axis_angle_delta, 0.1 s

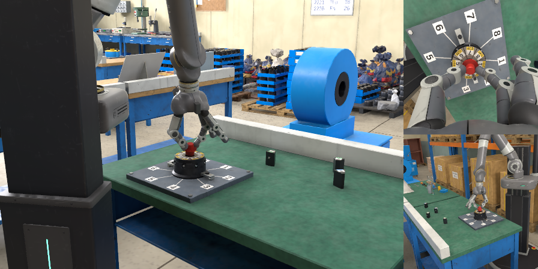R 322 -235 121, 18 2 -98, 58 -81 9, 19, tips 0 -22 175, 30 95 176, 0 21 178, -30 108 170. Base. Camera -995 -504 512, 95 17 -26, 17 -98 -1

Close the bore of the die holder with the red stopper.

position: 0.0 0.0 -0.5; rotation: 0.09 -0.88 -0.47 0.2; gripper: 0.5; thumb: 0.0 0.7 -0.2; index: 0.0 0.0 0.0; middle: 0.0 -1.3 -0.5; ring: 0.0 0.0 0.0
base: 0.0 0.0 0.0
